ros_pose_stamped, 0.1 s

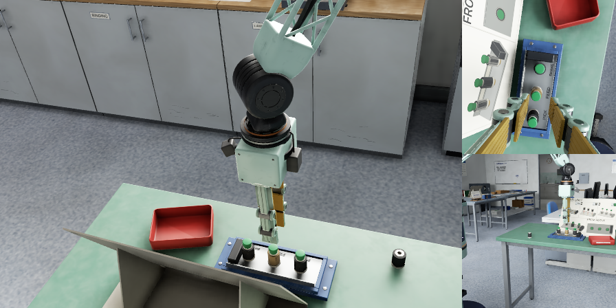R 686 481 137, 0 0 -100, -1 -100 0, 38. Camera 435 1161 921, 34 -70 -63, -93 -35 -11
pose: {position: {x: 0.6855, y: 0.4811, z: 0.1375}, orientation: {x: -1.000, y: 0.003, z: 0.001, w: 0.001}}
gripper: {position: 0.0377}

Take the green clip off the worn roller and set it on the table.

pose: {position: {x: 0.6866, y: 0.4854, z: 0.1175}, orientation: {x: -1.000, y: 0.002, z: 0.001, w: -0.001}}
gripper: {position: 0.0258}
